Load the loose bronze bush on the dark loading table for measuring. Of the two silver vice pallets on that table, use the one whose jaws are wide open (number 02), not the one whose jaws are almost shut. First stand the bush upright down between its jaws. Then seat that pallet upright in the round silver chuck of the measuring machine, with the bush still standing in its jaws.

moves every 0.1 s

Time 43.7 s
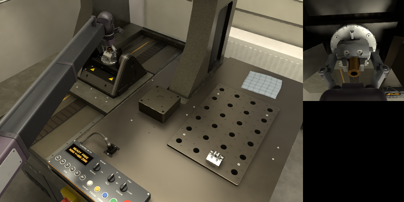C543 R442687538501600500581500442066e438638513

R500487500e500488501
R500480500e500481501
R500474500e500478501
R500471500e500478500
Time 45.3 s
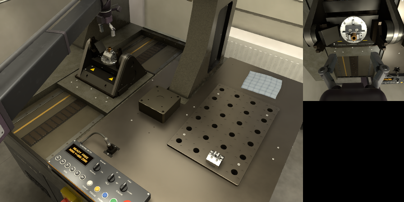C543 R442657538501600500581500442066e438608513

hold
hold
hold
hold
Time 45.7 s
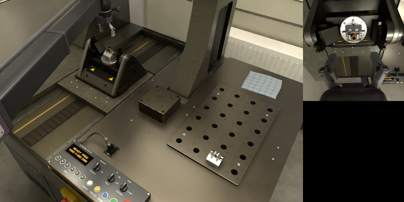C543 R442657538501600500581500442066e438608513

hold
hold
hold
hold
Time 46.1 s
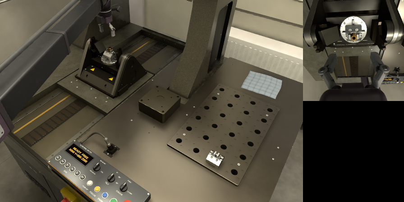C543 R442657538501600500581500442066e438608513

done
